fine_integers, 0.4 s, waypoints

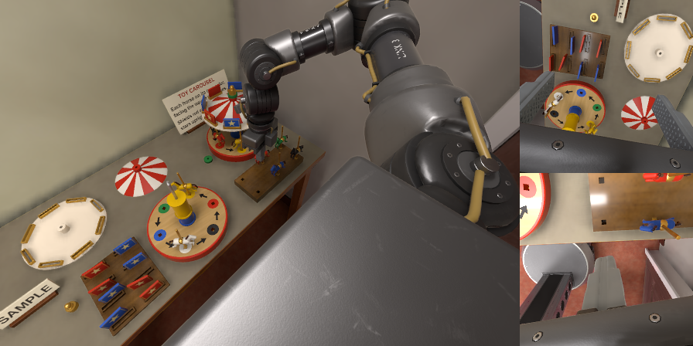R 432 -383 228, 0 0 -100, 20 -98 0, 0. L 601 201 422, 0 0 -100, 100 -3 0, 110. Base. Camera 104 -51 762, 43 -43 -80, -71 -71 0
43188,-38275,22812,-31242,-3223,-11,0,60075,20093,42176,-22521,-21886,24,11000,0,0,0

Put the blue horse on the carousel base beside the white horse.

43888,-48905,18582,-31409,-455,-57,3200,60018,19996,42228,-22520,-21886,12,11000,1,0,-2
